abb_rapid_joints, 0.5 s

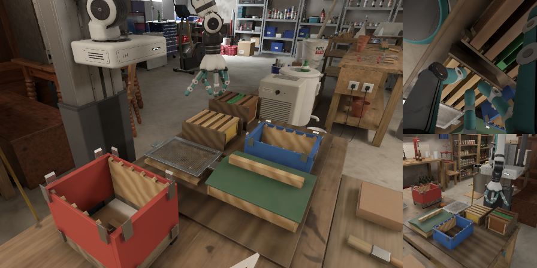R joints -22 23 132 -9 21 50, 437 136 160, 9 -3 -100, 94 -33 9, 27, tips 0 -21 146, 108 -35 134, 12 17 147, -13 17 147, -113 -37 129. Torso joints 806. Base. Camera 814 -729 467, -40 79 -47, 89 45 1
MoveAbsJ [-21.8,23.3,131.8,-9.2,20.9,49.9], vmax, fine, tool0;
g_MoveTo 26.5;
Set_thumb [0.0,-21.2,146.3];
Set_index [107.8,-35.4,133.7];
Set_middle [12.4,17.3,146.8];
Set_ring [-12.6,17.1,146.7];
Set_little [-113.1,-36.6,128.9];
Set_torso [805.6];
Set_base [0.0,0.0,0.0];

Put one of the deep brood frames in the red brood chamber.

MoveAbsJ [-33.5,28.0,125.7,-9.2,22.4,50.5], vmax, fine, tool0;
g_MoveTo 26.8;
Set_thumb [0.0,-21.2,146.2];
Set_index [110.3,-36.2,131.3];
Set_middle [12.8,17.9,146.6];
Set_ring [-12.9,17.3,146.8];
Set_little [-113.0,-36.2,128.9];
Set_base [-0.1,0.2,0.0];
